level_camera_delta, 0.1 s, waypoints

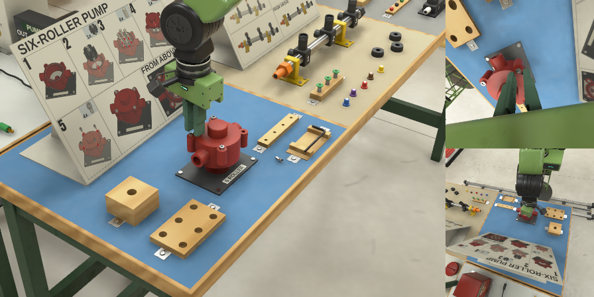R -48 706 1021, 0 100 0, -73 0 68, 15. Camera 795, 1 59 81, 100 -1 0

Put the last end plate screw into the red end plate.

R504487500501501500500
